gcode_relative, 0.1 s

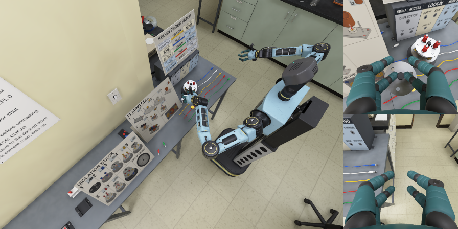R 481 -398 1009, 79 0 -62, 0 -100 0, 26, tips 19 -21 131, 19 21 131, -19 21 131, -19 -21 131. L 552 237 1016, 70 -25 -66, -34 -94 0, 29, tips 19 23 131, 19 -22 131, -19 -13 129, -19 13 129. Base. Camera 147 805 2067, 32 -32 -89, -72 -69 -1

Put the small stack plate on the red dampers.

T1 G91 G1 X0.0 Y0.0 Z0.0 A0.0 B0.0 C0.0 S26.3
T2 G91 G1 X5.8 Y-13.5 Z4.4 A0.3 B0.1 C-3.8 S28.6
